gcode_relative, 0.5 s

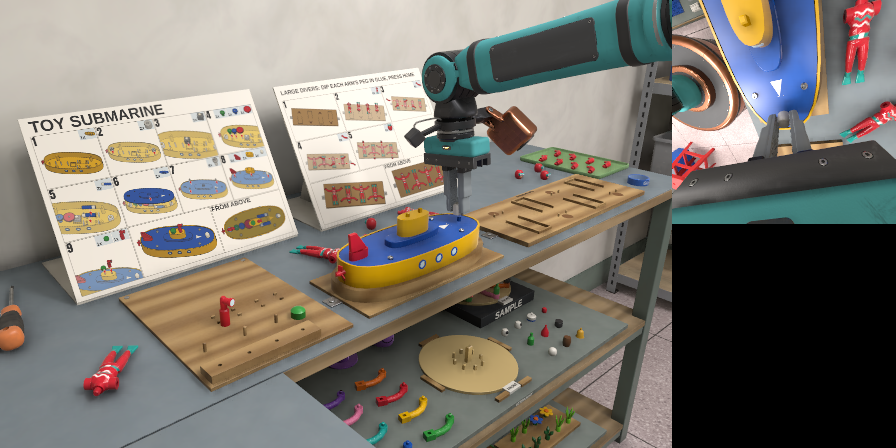R 617 -216 85, -13 4 -99, 94 -31 -14, 16. Base. Camera 255 755 460, 50 -78 -38, -84 -54 -1

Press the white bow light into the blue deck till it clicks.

G91 G1 X-2.1 Y-0.6 Z-3.5 A0.0 B0.0 C0.0 S0.0
